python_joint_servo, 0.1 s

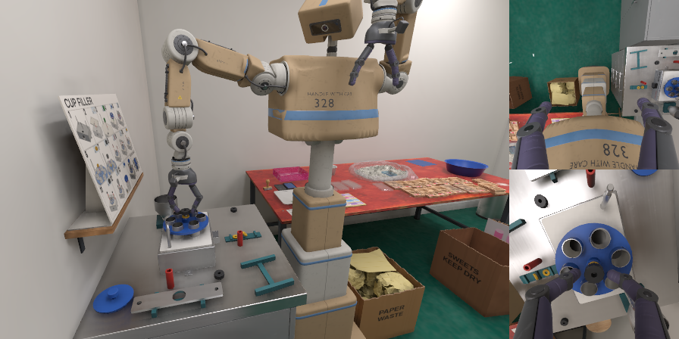R joints -32 114 -44 109 -11 1 -142, 137 -582 1027, -1 0 -100, -35 -93 1, 39, tips 0 -28 146, 0 28 147. L joints 160 -13 -118 81 -44 73 -71, 284 -15 1440, 0 0 -100, 0 -100 0, 126, tips 0 75 146, 0 -74 147. Torso joints 741. Base. Camera 941 -549 1409, -92 24 -30, 25 97 0
right.servo_j([-0.559, 1.989, -0.769, 1.902, -0.195, 0.021, -2.482])
right.gripper.move(0.039)
right.move_thumb(0.000, -0.028, 0.146)
right.move_index(0.000, 0.028, 0.147)
left.servo_j([2.792, -0.230, -2.053, 1.421, -0.774, 1.276, -1.231])
left.gripper.move(0.126)
left.move_thumb(0.000, 0.075, 0.146)
left.move_index(0.000, -0.074, 0.147)
torso.move(0.741)
base.move(0.000, 0.000, 0.000)

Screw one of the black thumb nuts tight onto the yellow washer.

right.servo_j([-0.557, 1.990, -0.768, 1.901, -0.197, 0.024, -2.477])
right.gripper.move(0.033)
right.move_thumb(0.000, -0.023, 0.146)
right.move_index(0.000, 0.023, 0.147)
